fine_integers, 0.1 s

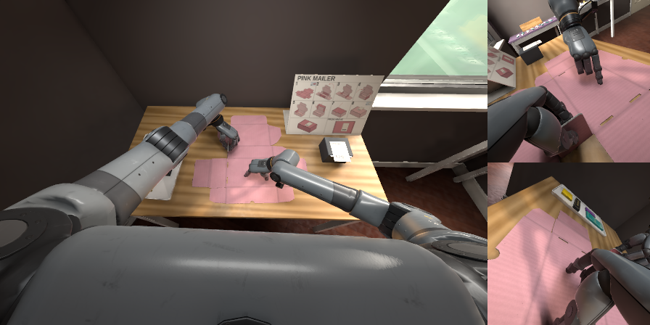R 440 -43 817, 6 0 -100, 25 97 1, 60, tips 17 -5 123, 28 98 126, 6 44 75, -13 40 67. L 575 102 855, -24 10 -96, 9 99 8, 0, tips 18 -38 123, 24 -54 124, 6 -53 124, -15 -71 121. Base. Head 3 61. Camera 115 3 1542, 48 2 -88, 4 -100 0
44037,-4304,81743,3917,30598,94,5978,1663,-548,12330,2819,9756,12614,560,4402,7475,-1309,4014,6677,57478,10216,85465,-1191,-28857,-1365,0,1790,-3785,12301,2415,-5437,12424,560,-5309,12361,-1471,-7076,12115,0,0,0,444,10701

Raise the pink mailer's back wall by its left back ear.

43747,-4224,81328,4184,30564,87,5810,1878,-324,12398,2824,9908,12599,560,4403,7486,-1329,4012,6688,57695,10224,85649,-1369,-28860,-1391,6,1799,-4473,12052,2427,-4964,12242,560,-5254,12346,-1498,-7018,12107,0,0,1,443,10696
